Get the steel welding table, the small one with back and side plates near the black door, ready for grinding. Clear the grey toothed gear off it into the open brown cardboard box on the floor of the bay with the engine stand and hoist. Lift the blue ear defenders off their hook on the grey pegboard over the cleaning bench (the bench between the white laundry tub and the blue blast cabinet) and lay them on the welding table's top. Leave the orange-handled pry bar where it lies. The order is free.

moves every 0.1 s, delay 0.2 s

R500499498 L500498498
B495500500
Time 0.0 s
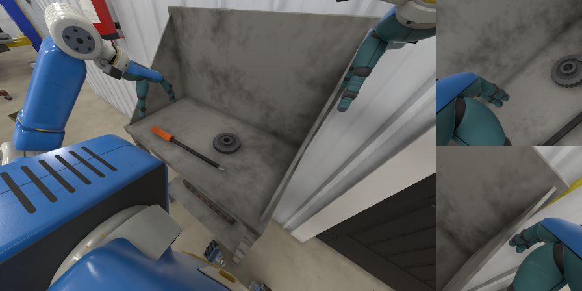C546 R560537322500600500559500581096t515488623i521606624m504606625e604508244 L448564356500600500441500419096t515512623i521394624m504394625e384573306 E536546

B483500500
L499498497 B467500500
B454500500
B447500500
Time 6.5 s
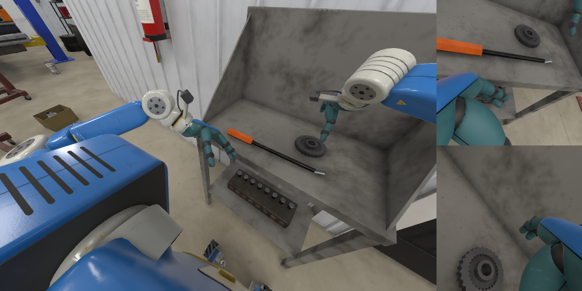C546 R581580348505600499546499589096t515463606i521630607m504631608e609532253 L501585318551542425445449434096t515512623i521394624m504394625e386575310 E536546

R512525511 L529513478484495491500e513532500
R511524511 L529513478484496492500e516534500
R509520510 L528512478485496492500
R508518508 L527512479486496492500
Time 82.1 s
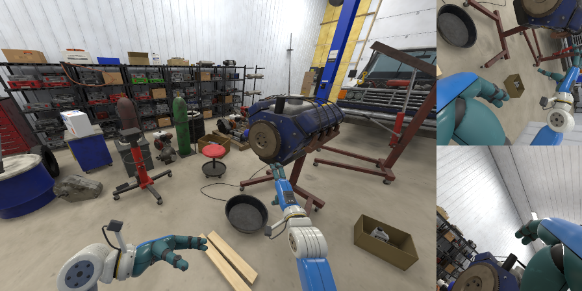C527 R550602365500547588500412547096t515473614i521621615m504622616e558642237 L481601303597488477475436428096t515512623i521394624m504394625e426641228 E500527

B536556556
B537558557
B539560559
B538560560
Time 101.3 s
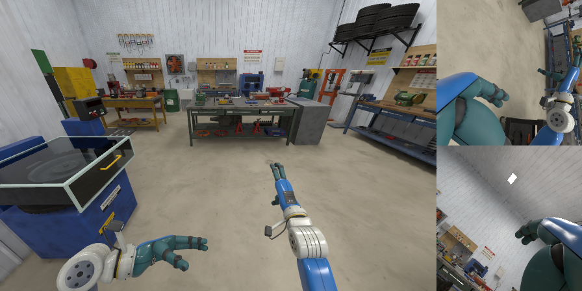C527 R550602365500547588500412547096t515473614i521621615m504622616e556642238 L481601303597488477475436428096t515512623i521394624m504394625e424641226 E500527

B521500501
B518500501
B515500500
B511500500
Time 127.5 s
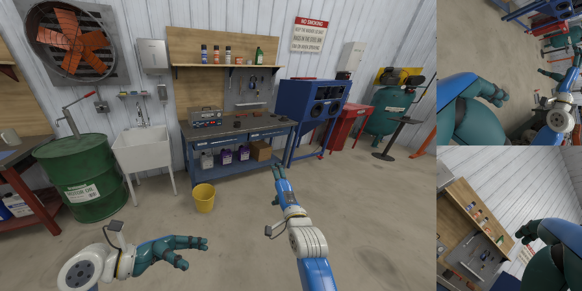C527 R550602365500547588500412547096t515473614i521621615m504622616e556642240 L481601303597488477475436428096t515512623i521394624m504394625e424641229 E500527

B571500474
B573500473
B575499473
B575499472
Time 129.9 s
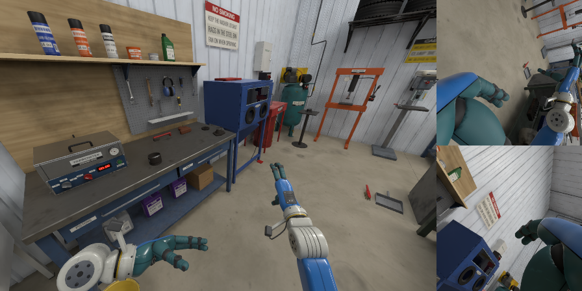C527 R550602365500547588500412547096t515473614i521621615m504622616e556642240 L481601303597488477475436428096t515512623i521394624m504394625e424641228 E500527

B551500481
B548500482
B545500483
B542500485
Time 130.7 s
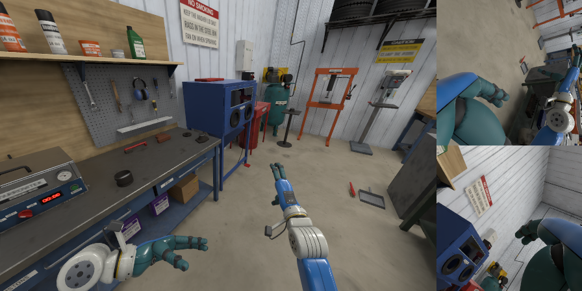C527 R550602365500547588500412547096t515473614i521621615m504622616e556642239 L481601303597488477475436428096t515512623i521394624m504394625e424641228 E500527

B524500491
B520500493
B516500494
B512500495
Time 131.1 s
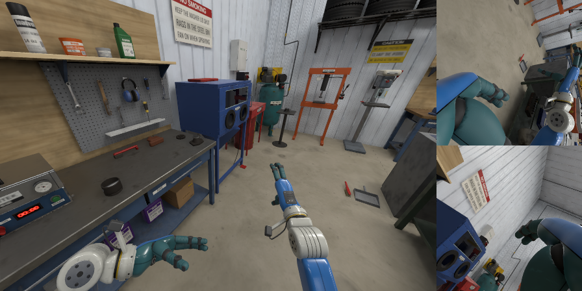C527 R550602365500547588500412547096t515473614i521621615m504622616e556642239 L481601303597488477475436428096t515512623i521394624m504394625e424641228 E500527

B508500497
B504500499
hold
hold
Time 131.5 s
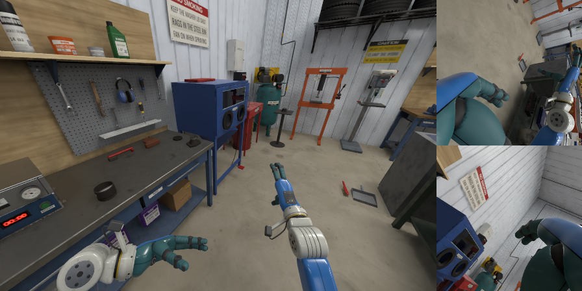C527 R550602365500547588500412547096t515473614i521621615m504622616e556642239 L481601303597488477475436428096t515512623i521394624m504394625e424641228 E500527

hold
hold
hold
B501500501
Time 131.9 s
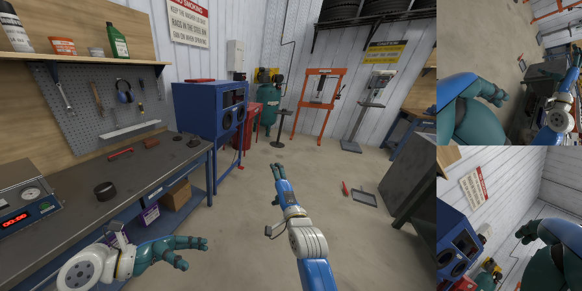C527 R550602365500547588500412547096t515473614i521621615m504622616e556642240 L481601303597488477475436428096t515512623i521394624m504394625e424641229 E500527

B506499504
B512497509
B518495514
B523494519
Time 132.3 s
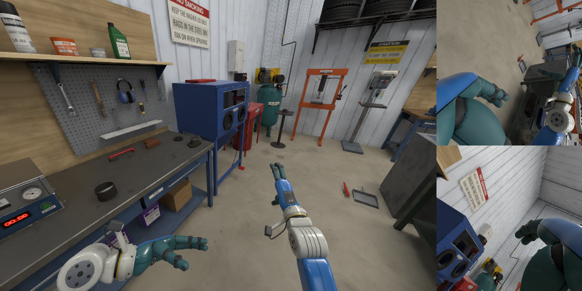C527 R550601365501547588500412547096t515473614i521621615m504622616e556642240 L481601303597488477475436427096t515512623i521394624m504394625e424641229 E500527

B530493524
B535492528
B541491533
B546490537
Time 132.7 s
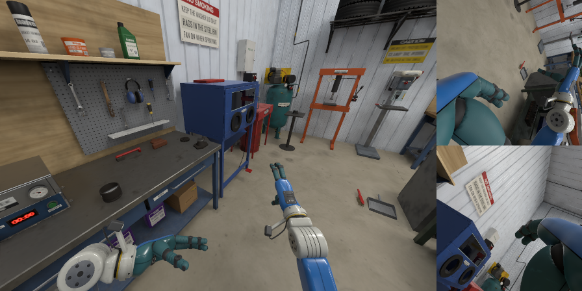C527 R550602365501547588500412547096t515473614i521621615m504622616e556642238 L481601303597488477475436428096t515512623i521394624m504394625e424641228 E500527

B550489540
B555488544
B560488547
B562488549
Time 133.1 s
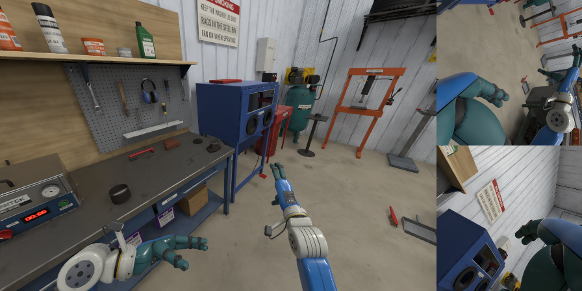C527 R550602365501547588500412547096t515473614i521621615m504622616e555642237 L481601303597488477475436428096t515512623i521394624m504394625e423641227 E500527

B566487553
B567486554
B570486556
B572485557
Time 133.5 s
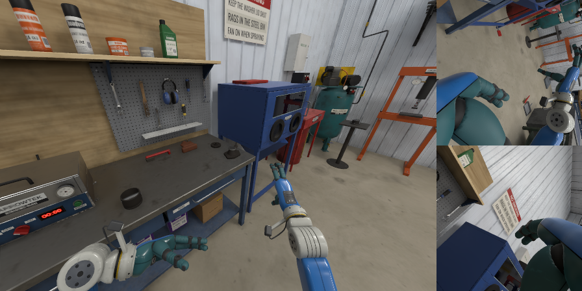C527 R550602365500547588500412547096t515473614i521621615m504622616e555642235 L481601303597488477475436428096t515512623i521394624m504394625e423641227 E500527

B573485558
B573485559
B573486558
B572486557
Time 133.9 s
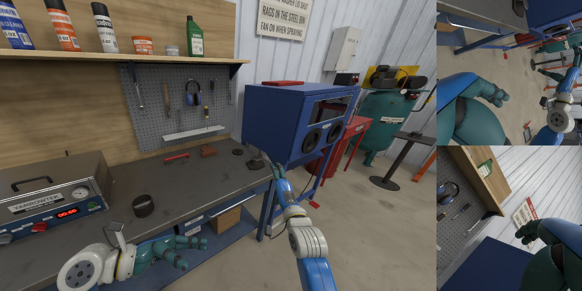C527 R550602365500547588500412547096t515473614i521621615m504622616e554642235 L481601303597488477475436428096t515512623i521394624m504394625e423641226 E500527

B571486557
B568486555
B567486553
B565487552
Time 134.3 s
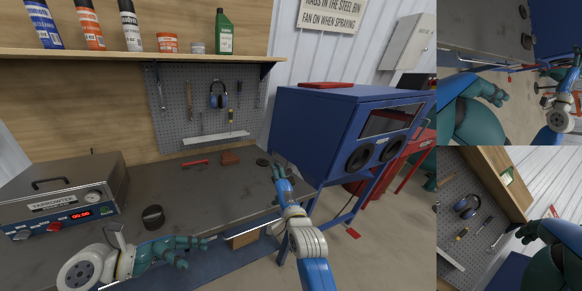C527 R550602365500547588500412547096t515473614i521621615m504622616e554642235 L481601303597488477475436428096t515512623i521394624m504394625e423641226 E500527

B561488549
B557488545
B553488542
B549489539
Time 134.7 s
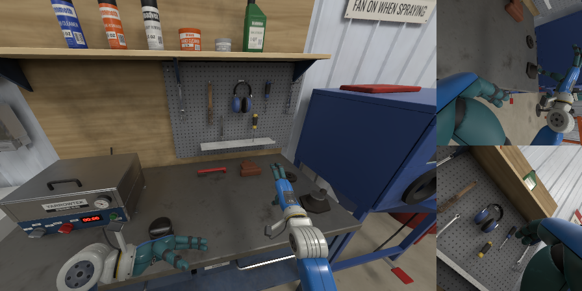C527 R550602365500547588500412547096t515473614i521621615m504622616e554642235 L481601303597488477475436428096t515512623i521394624m504394625e423641226 E500527

B543491535
B538492531
B532493526
B527494522
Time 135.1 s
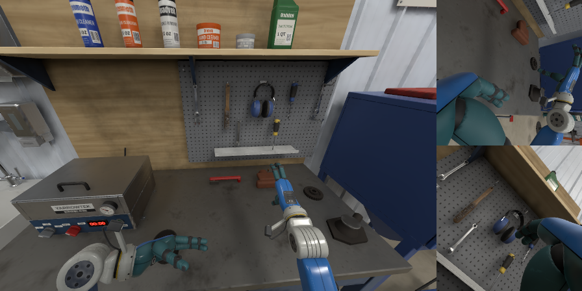C527 R550602365500547588500412547096t515473614i521621615m504622616e555642237 L481601303597488477475436428096t515512623i521394624m504394625e423641226 E500527

B521495517
B515496512
B509498507
hold
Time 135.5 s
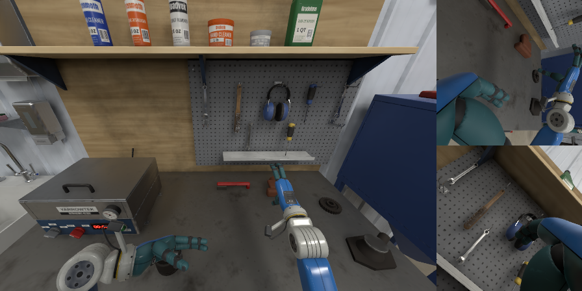C527 R550602365501547588500412547096t515473614i521621615m504622616e555642238 L481601303597488477475436428096t515512623i521394624m504394625e424641227 E500527

hold
hold
E488490
E465471
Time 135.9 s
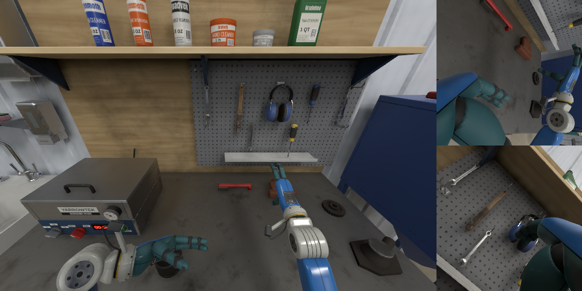C527 R550602365500547588500412547096t515473614i521621615m504622616e556642240 L481601303597488477475436428096t515512623i521394624m504394625e424641228 E500527

E440450
E430442
E442452
hold
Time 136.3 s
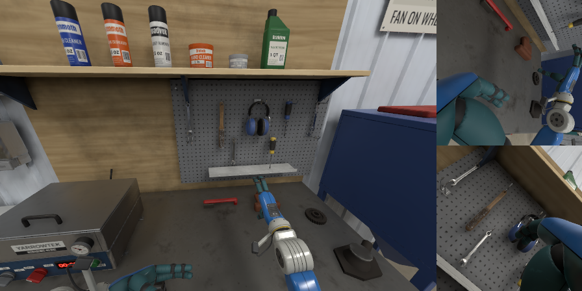C520 R529604371487547587493412547096t515473614i521621615m504622616e554645249 L470603300599488492486436425096t515512623i521394624m504394625e425643217 E491520

hold
hold
hold
hold
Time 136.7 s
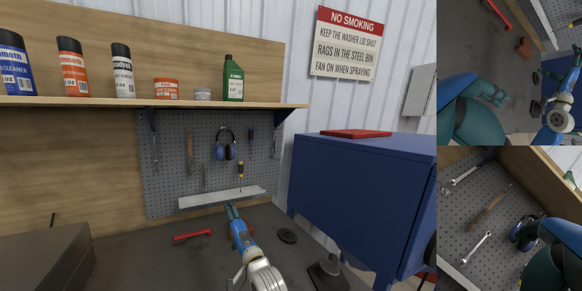C512 R506607375473547584486412545096t515473614i521621615m504622616e550647258 L460606295599488508498436423096t515512623i521394624m504394625e428646207 E482512

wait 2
Re507500503
Re518498507
Re526497510
Re529495511
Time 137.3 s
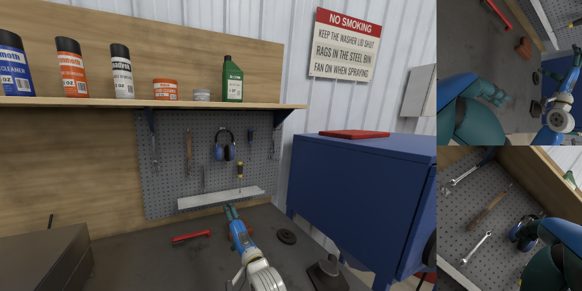C512 R506607375473547584486412545096t515473614i521621615m504622616e551647259 L460606295599488508498436423096t515512623i521394624m504394625e428646207 E482512

Re529494513
Re530492514
R501496501500500502500t500492493i500509492m500509492e521494512
R502492505500501506500e502498508
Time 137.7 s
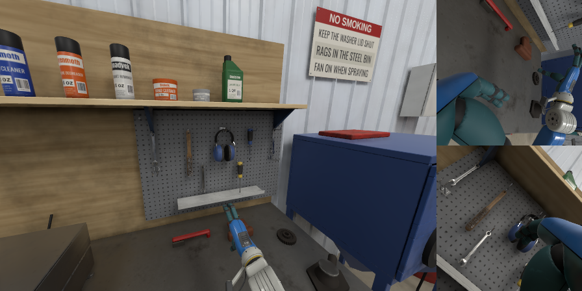C512 R506607375473547584486412545096t515473614i521621615m504622616e562646263 L459606295599488508498436423096t515512623i521394624m504394625e428646206 E482512

R502487510500502511500e486502506
R503483514500503515500t500497497e478503508
R504479517500503517500e478502512
R504478518500503518500t500499499e481500516
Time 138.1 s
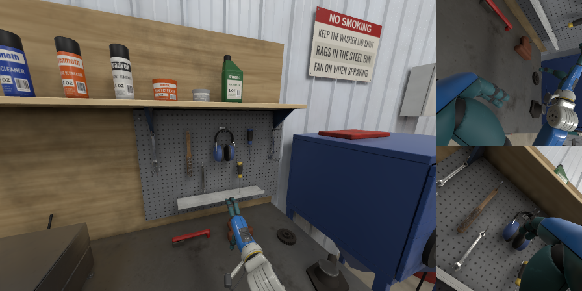C512 R506604379470544584496411545096t515465607i522629607m504630608e564644267 L459606295599488508499436423096t515512623i521394624m504394625e428646206 E482512

R504478518500504519500e483498518
R504478518500504519500e484497519
R505478518500504519500e484496519
R504478518500504519500e485495520
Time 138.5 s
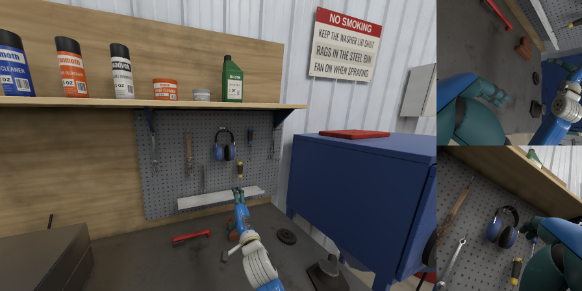C512 R508595386463535586522414545096t515464606i522630607m504630608e557644273 L460606295599488508498436423096t515512623i521394624m504394625e428646206 E482512

R504478518500504519500e485494521
R504479518500503519500e487493521
R504479518500503519500e489491522
R504478517500504519500e490489524
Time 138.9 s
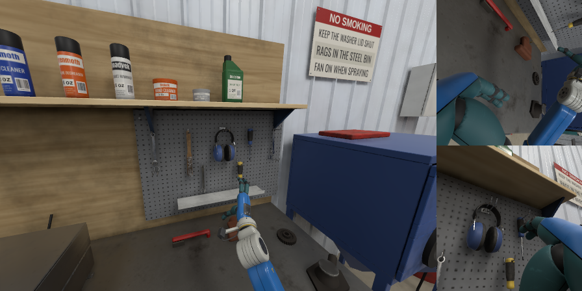C512 R509586395459525588547423544096t515464606i522630607m504630608e551642282 L460606295599488508498436423096t515512623i521394624m504394625e428646206 E482512

R504478517500504519500e491488525
R503478518500504519500e493487526
R503478518500503519500e495485527
R503478518500503519500e496483527
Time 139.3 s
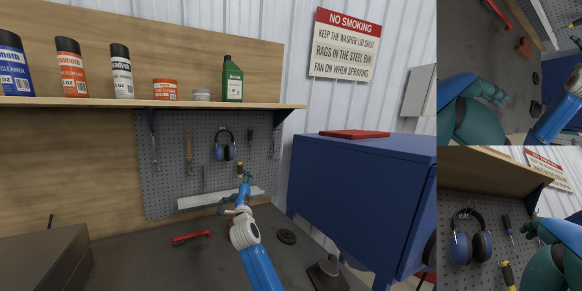C512 R511577403458513590568439541096t515464606i522630607m504630608e547638291 L460606295599488508498436423096t515512623i521394624m504394625e428646206 E482512

R504478517500504519500e496481527
R504478517500504519500e488481524
R503478517499503519500e484482522
R503478518499503519500e486479523
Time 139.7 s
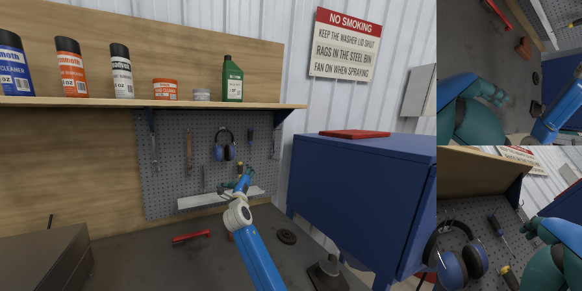C512 R512568411461502592584461537096t515464606i522630607m504630608e545631302 L460606295599488508498436423096t515512623i521394624m504394625e428646206 E482512

R503478518500504518500e488478523
R503479517500504518500e489477522
R503481514500503516500e490479519
R502484511500502512500
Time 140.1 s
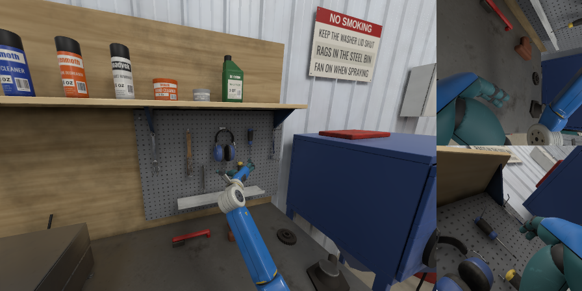C512 R514559419466492594593485533096t515464606i522630607m504630608e540623311 L460606295599488508498436423096t515512623i521394624m504394625e428646206 E482512

R502490506500501507500
hold
hold
hold
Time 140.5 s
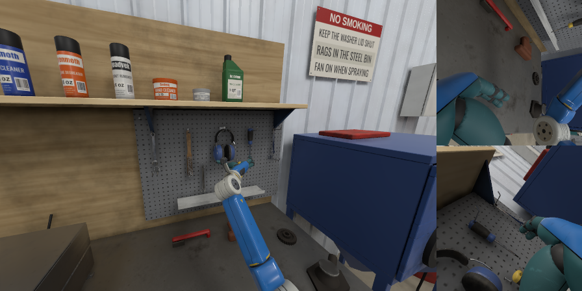C512 R515554423470487594595500530096t515464606i522630607m504630608e536616317 L460606295599488508498436423096t515512623i521394624m504394625e429646206 E482512

hold
hold
hold
R500499498
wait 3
R498502509499500501500
R495505521499499502500
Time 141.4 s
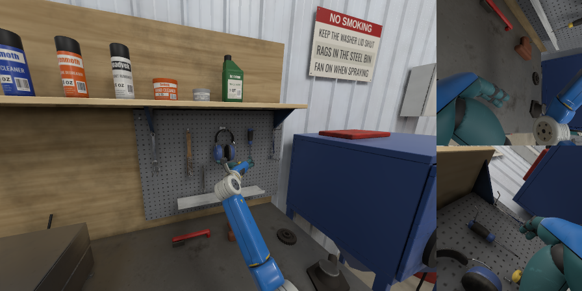C512 R514554423470488594595500530096t515464606i522630607m504630608e536616317 L460606295599488508498436423096t515512623i521394624m504394625e428646206 E482512

R492507531500497502500
R490509537500497502500
R490508538499497502500
R490505536e494472516
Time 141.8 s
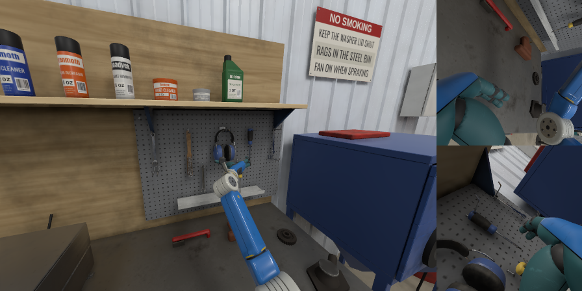C512 R512557433468488594594502533096t515464606i522630607m504631608e534613320 L460606295599488508498436423096t515512623i521394624m504394625e428646206 E482512

R491501530500498501500
R491498527
R491496524
R491495522
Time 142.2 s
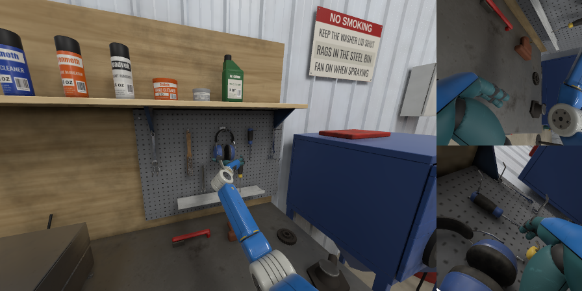C512 R507560447465487593593504536096t515464606i522630607m504631608e531602326 L460606295599488508498436423096t515512623i521394624m504394625e428646206 E482512

R492495519
R494495516
R497496509
hold
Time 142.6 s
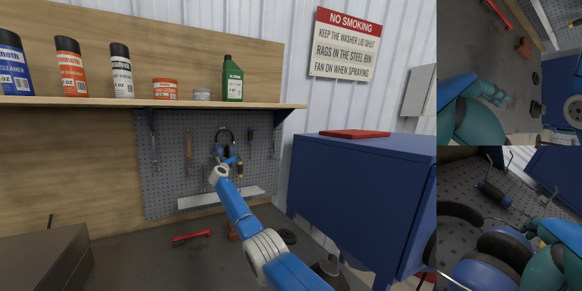C512 R504558457465487593593504536096t515464606i522630607m504631608e527589330 L460606295599488508498436423096t515512623i521394624m504394625e429646206 E482512

hold
hold
R501499498
hold
Rt500504505i500495505m500495505
